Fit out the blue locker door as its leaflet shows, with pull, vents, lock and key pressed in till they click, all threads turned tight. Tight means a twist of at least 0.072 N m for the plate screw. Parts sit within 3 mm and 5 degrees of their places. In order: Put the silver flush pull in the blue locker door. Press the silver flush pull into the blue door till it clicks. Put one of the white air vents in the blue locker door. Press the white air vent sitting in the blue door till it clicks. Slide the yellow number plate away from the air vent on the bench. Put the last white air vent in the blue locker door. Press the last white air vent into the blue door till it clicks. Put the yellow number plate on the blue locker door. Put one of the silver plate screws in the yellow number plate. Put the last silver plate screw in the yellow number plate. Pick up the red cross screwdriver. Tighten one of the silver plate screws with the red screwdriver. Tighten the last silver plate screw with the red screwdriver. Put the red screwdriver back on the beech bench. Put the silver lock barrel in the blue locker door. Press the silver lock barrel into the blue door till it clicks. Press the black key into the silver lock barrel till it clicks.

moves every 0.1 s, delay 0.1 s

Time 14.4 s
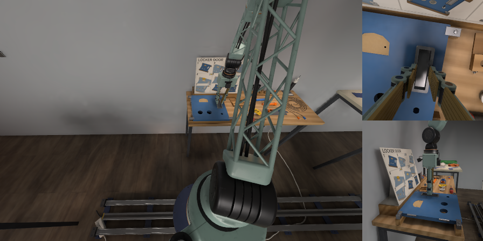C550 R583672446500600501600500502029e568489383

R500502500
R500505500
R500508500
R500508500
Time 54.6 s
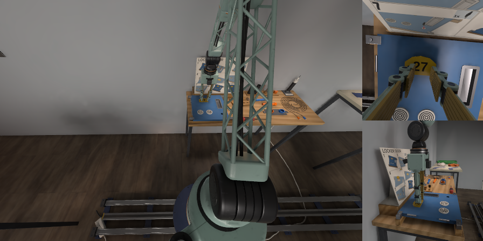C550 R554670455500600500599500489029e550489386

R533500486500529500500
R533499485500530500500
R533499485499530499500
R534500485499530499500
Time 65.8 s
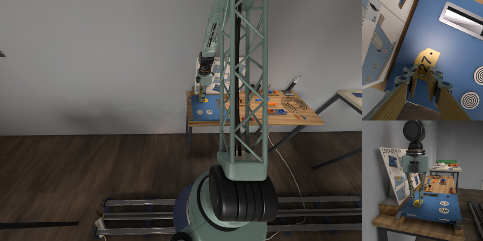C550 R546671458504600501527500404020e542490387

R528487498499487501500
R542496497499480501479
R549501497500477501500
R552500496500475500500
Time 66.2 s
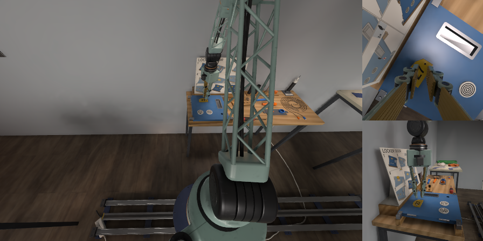C551 R560667457502600501549500413017e553488384

R552500497500475500500
R552501497499475500500
R552501496499475499500
R552501496500475499500
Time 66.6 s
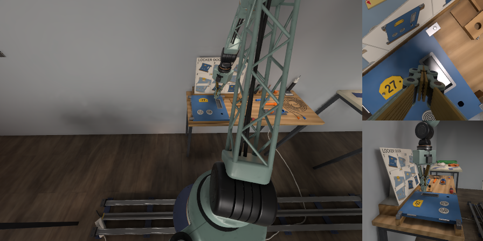C550 R582667455500600501578501438000e568489383

R552501496500475499500
R552501496499475499500
R551501497499475498500
R551500497500475498500
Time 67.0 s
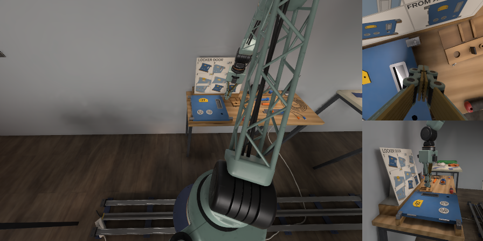C550 R605667454499600501596501472000e583492381

R549501497500476499500
R545505497500478499500
R531513498500485498500
R515517499500493498500
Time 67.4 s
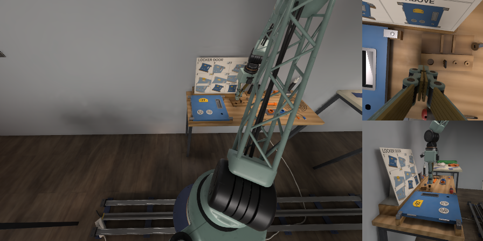C550 R625669452498600500600502506000e594497381

R505512500500497498500
R501505500
hold
hold
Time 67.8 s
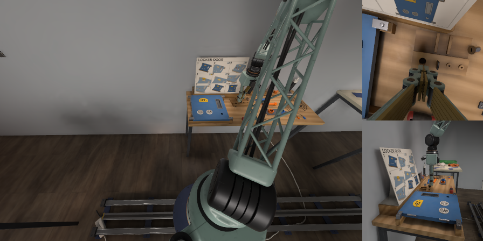C550 R628673452500600500599500510000e595499382

R505505493
R511511487
R514517485
R512520486
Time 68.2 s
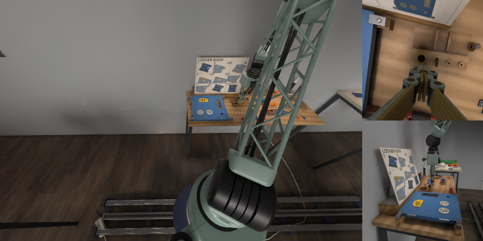C550 R632677447500600500599500510000e598500382

R508521492
R504521497
R501518500
R501512501
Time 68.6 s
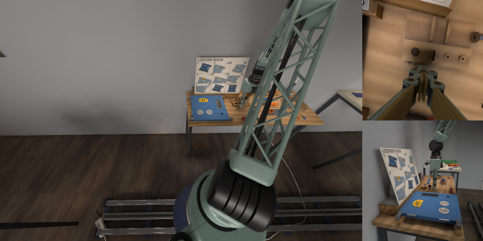C550 R634685445500600500600500510000e602506384

R500506501
hold
hold
hold
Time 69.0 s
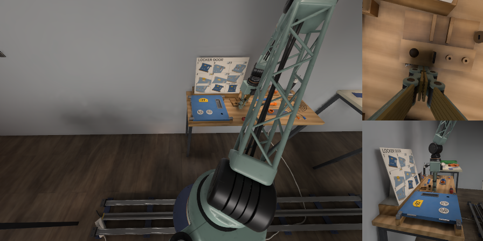C550 R634687446500600500599500510000e602507385

R496500501
R491500501
R488500500
R488500499
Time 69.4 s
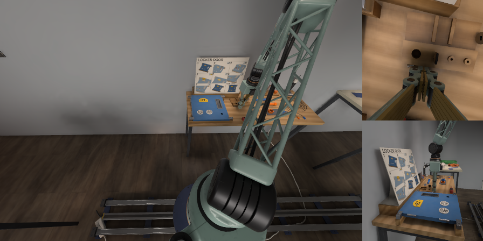C550 R631687446500600500600500510000e600506385

R488500499
R487500499
R487500499
R488500499
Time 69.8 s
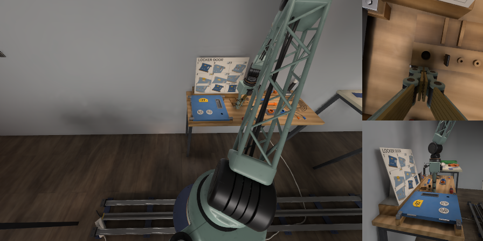C550 R625687445500600500600500510000e597505386

R488500498
R487501498
R487502499
R487502499
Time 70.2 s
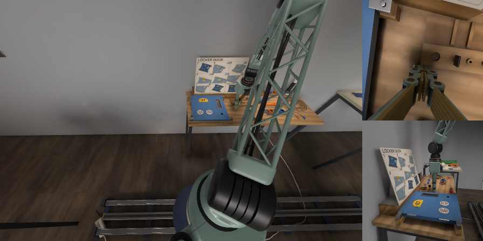C550 R621687445500600500600499510000e594503386

R488502498
R489502498
R494500498
R499496498
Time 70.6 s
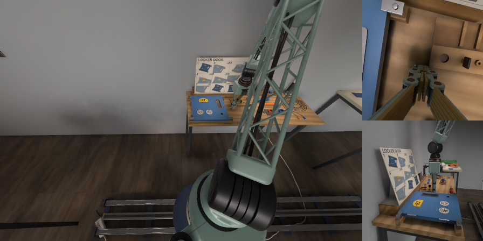C550 R616687444501600500600499510000e591502386

R501487499500499500500
R499478500500496500530
R494478502500486500500
R491484504499476500500
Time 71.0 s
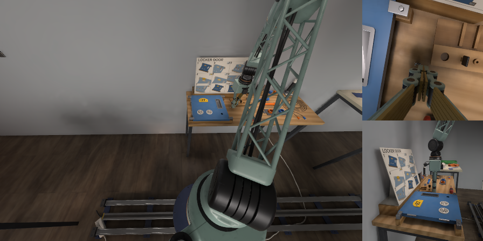C550 R616680444501600501599499515000e589497383

R489490504499472500500
R490492505499471500500
R490493505500471501500
R490493505500471501500
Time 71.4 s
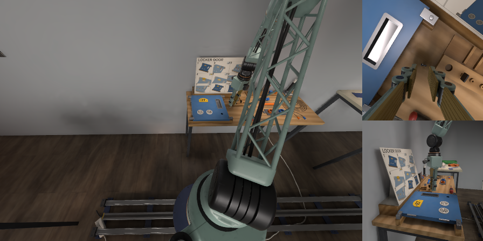C550 R611675446500600500581499559030e586494382

R490493505500471500500
R489493505500472500500
R491494504500476500500
R493495503500481500500
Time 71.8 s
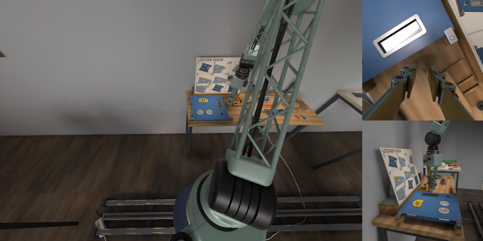C550 R607673448501600500553499585030e582493382

R496498502500490501500
R499500501500497501500
hold
hold
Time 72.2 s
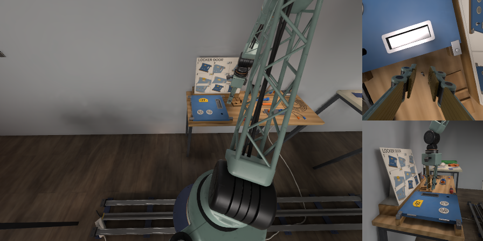C550 R605672449500600500541500591030e582493382

R501503499500493500491
R502507498500486500500
R502511498500482500500
R502512497500480500500
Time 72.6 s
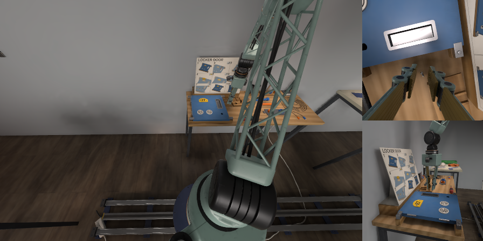C550 R606674448500600500524500597021e583494383

R503512497500479500500
R503511497500479500500
R503511497500481500500
R502512497500483500500
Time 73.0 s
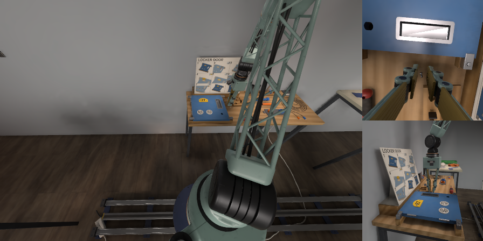C550 R607679447500600500497500600021e585497385

R502514498500487500500
R501516499500492500500
R500514500501496499500
R500510500501499499479
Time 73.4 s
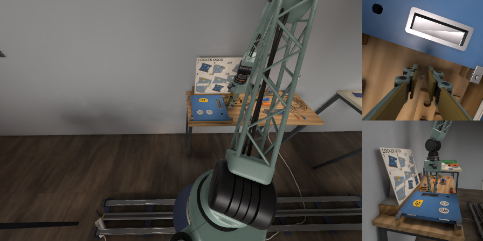C550 R608685446500600500480500598021e586501388

R500505499
hold
R500501500500500500500
hold
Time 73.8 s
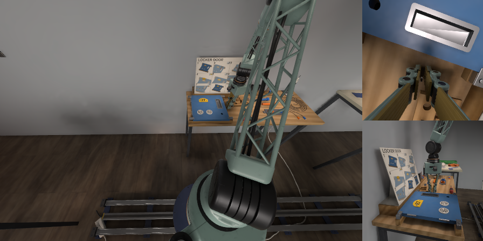C550 R608687446500600500479500598008e586502388

hold
hold
hold
R499489500500501500500
R499476500500503500500
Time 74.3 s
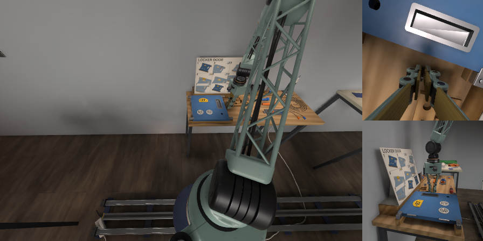C551 R608686446500600500480500598007e585501387

R499463501500510500500
R499461502499517501500
R498472503499524501500
R497487503499529501500
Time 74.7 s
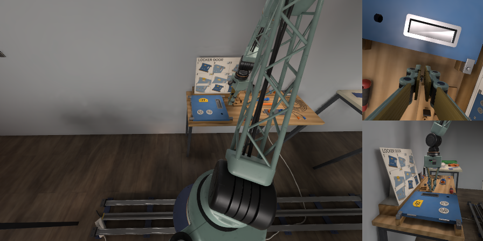C550 R607671447500600501504499600007e583491381

R497497504499530500500
R497498504500530500500
R497499504501530500500
R497500503500530500500
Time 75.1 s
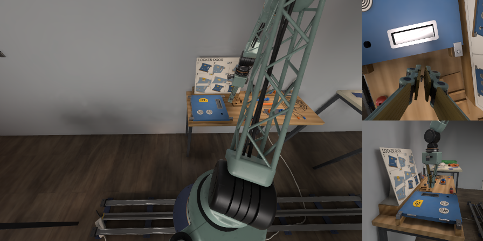C550 R606670449500600500548500588007e581491381

R497500503500530500500
R497500503501530501500
R497499503501530501500
R497499503501530501500
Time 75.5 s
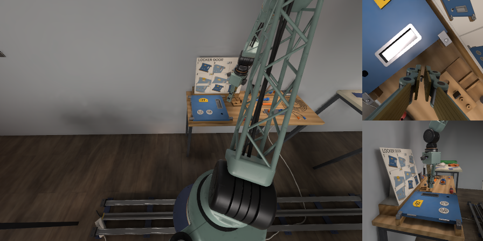C550 R605669450500600501579500561007e581491381

R497499504501530501500
R497499503502530501500
R497499503503530500500
R497499503503530500500
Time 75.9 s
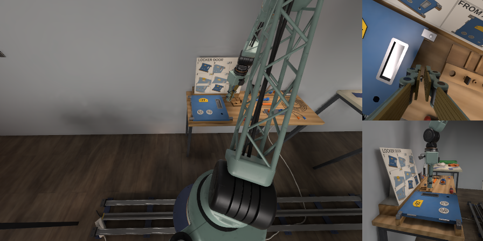C550 R603669451499600503598500520007e580490381

R497499504503530500500
R497500503504530500500
R497500503505529499500
R498499503505528498500
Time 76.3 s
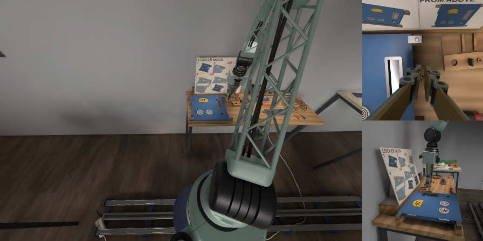C550 R602669453502600508597500474007e578489380

R498499503505525498500
R498499503505522497500
R498499502504520497500
R498500502504518496500
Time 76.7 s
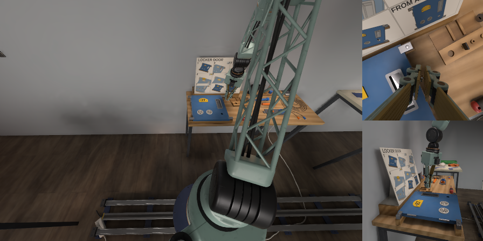C550 R601668454511598514579500438007e574487379

R499499502504516496500
R498499502503515496500
R498500501503515496500
R499500501503515495500
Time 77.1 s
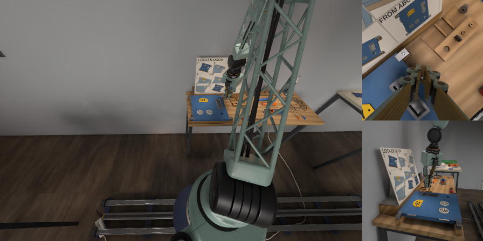C550 R600668455519597516562500422007e569487380

R499499501503514494500
R499499502503514494500
R499500502503514494500
R499500502503516492500
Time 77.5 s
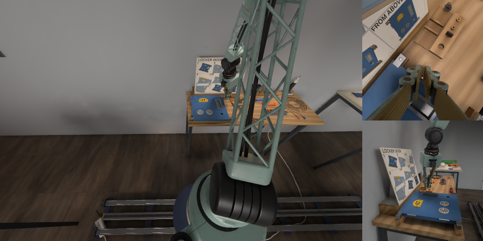C550 R600668455530594515544500410007e563488383

R499499502503518491500
R499499503503519489500
R498501502503521487500
R498506502502521485500
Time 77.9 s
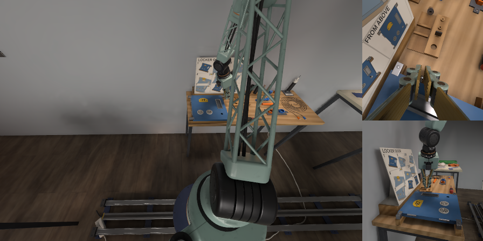C550 R600668456546588508517500401007e554492389

R499513502501515488500
R499519501500509492500
R497514499
R495505500501500500500
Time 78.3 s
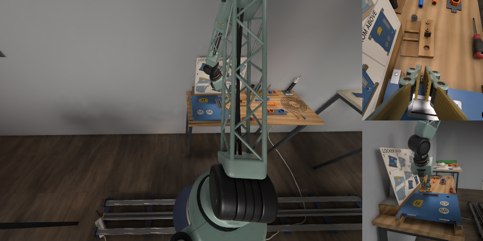C551 R599674457557582500501499400007e547503397

R497499499500500507500
R500500499500500512500
R501500499500500515500
R500500500500500515500
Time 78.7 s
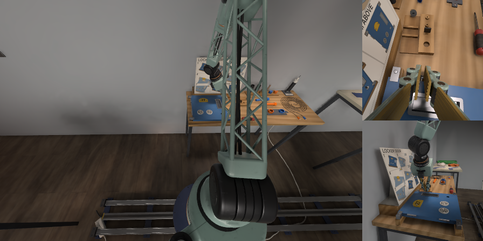C550 R598674456546589501501500400007e553499394

R500500501500500515500
R500501501500500514500
R500501500500500514500
R500501500499500514500
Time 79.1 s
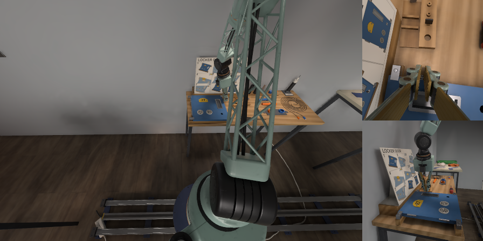C550 R599674456526597500502500400008e564496390

R500501500500500514500
R500501500500500514500
R500501500500500514500
R500501500501500512500
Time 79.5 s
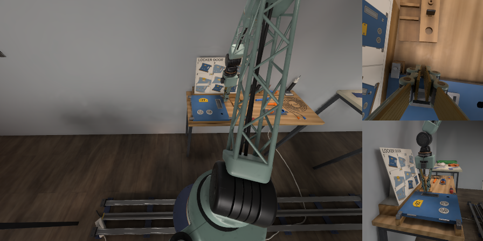C550 R599675457509600499502499400008e574497388

R500501500501501507500
hold
R499500500
hold
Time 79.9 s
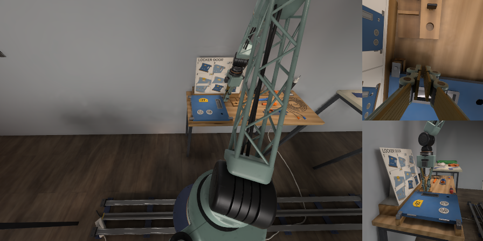C550 R599675457500600500501500400007e578497387

R499499500
R501498500
R502494500
R497486500500499499500
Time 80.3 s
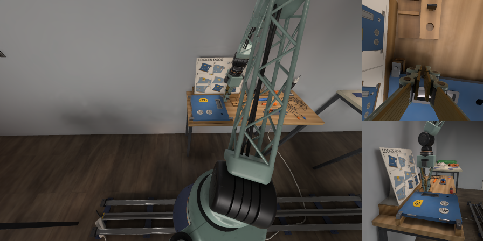C550 R599674457500600500501500400007e578496387

R488481500499497499500
R471485501499494500500
R457493502499492501500
R448497502499490501500
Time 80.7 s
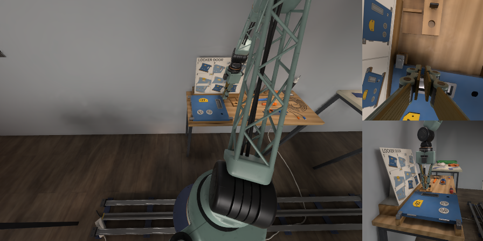C550 R591668457500600500507500400007e570492385

R447498502500490501500
R449499502500490502500
R454501501499491502500
R467507501499494502500
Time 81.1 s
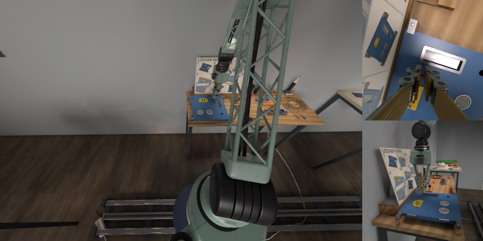C550 R568667458500600500522499402007e556490386

R481513501500496502500
R493510500
hold
hold
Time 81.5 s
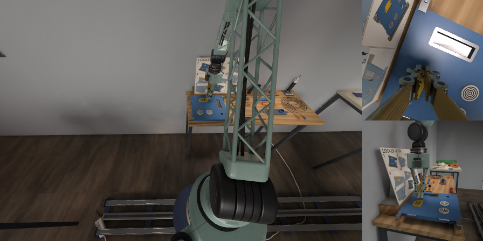C550 R561671458499600499527500404007e554492388

R500500500500500501500
hold
hold
hold
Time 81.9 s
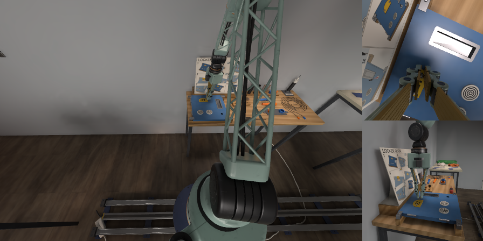C550 R561671458498600499527500404007e554492388

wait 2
R501502500499500503500
R502504500498500506500
R502506501499500506500
R501506501
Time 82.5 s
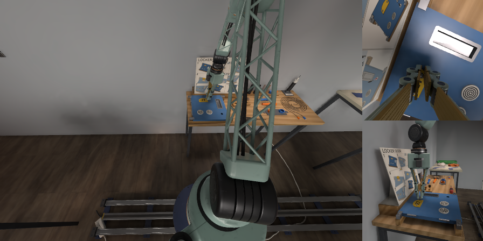C550 R561672458492600497527500404007e558494389

R500504500
R500502500
hold
hold
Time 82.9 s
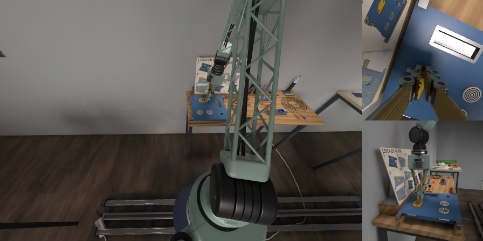C550 R561673458492600498527500404007e558495390

R500501500
R500503500
hold
R500501500
hold
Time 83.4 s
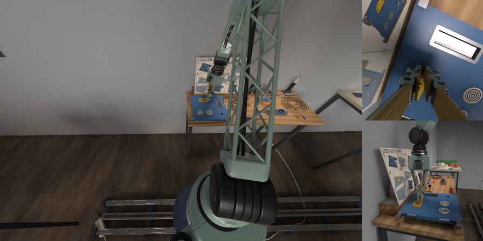C550 R561674458492600498527500404007e558495390

hold
R500500500499500500513
hold
R500500500500500500500
hold
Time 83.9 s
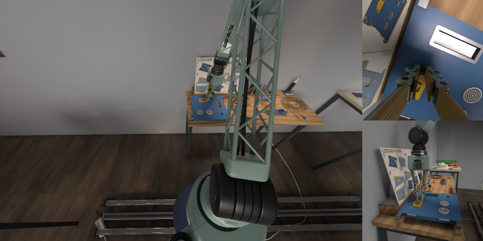C550 R561674458492600497527499404021e558496390

R500499500
R500495500
R501488499500500500533
R504483497500501500500
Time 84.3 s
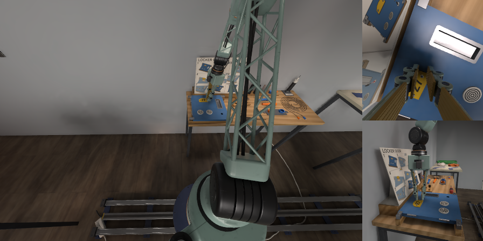C550 R561672458492600497527500404021e558494389

R510482494
R522488486500502499500
R534494479500503499500
R541500474500504499500
